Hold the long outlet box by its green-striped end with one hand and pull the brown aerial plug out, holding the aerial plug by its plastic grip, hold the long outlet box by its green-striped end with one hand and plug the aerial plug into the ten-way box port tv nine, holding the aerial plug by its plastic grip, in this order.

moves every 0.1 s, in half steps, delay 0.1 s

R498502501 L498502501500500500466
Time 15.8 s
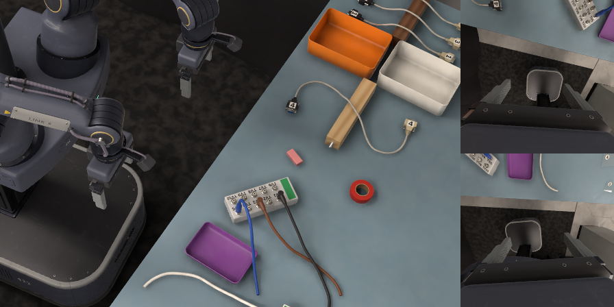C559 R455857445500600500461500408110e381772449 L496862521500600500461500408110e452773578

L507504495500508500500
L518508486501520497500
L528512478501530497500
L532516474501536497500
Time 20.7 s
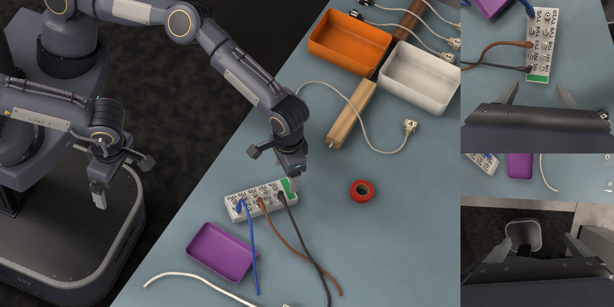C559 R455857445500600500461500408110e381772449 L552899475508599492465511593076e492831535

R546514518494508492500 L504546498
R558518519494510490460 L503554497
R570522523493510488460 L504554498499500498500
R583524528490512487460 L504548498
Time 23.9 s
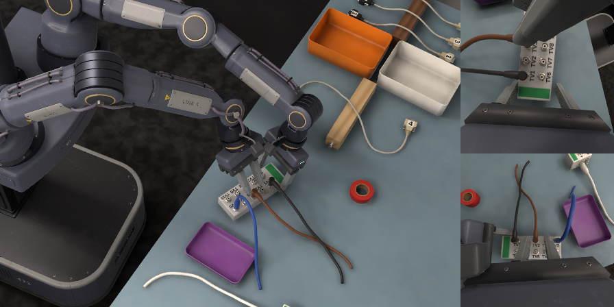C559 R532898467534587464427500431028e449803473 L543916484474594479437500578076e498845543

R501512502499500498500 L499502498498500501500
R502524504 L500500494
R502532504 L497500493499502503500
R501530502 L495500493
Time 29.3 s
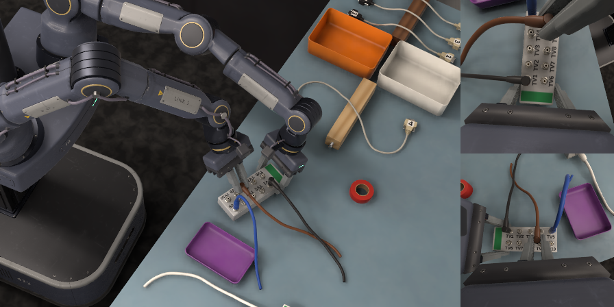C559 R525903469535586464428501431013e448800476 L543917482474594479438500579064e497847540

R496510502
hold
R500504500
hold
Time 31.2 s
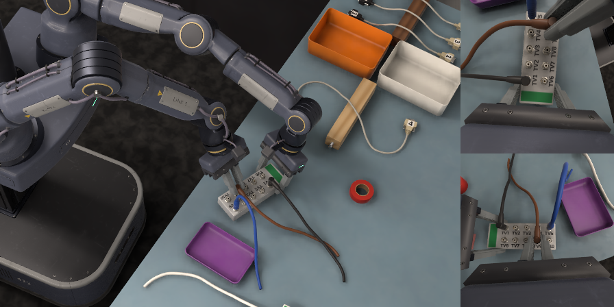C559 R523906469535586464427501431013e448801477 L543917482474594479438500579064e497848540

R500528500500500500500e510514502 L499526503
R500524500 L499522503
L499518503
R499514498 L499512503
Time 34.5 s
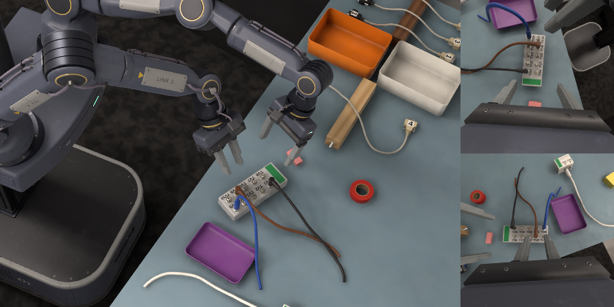C559 R519882471535586464427500431029e436788473 L544890488472593478438500578083e497832546

hold
hold
hold
hold
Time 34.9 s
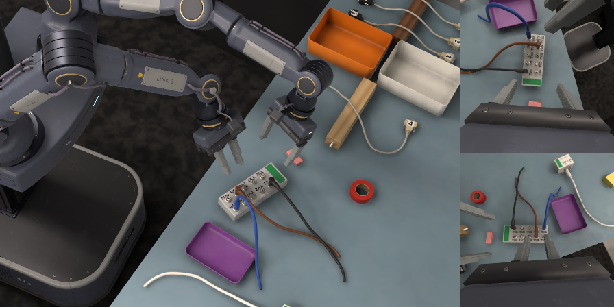C559 R519882471535586464427500431029e436788473 L544890488472593478438500578083e497832546

done
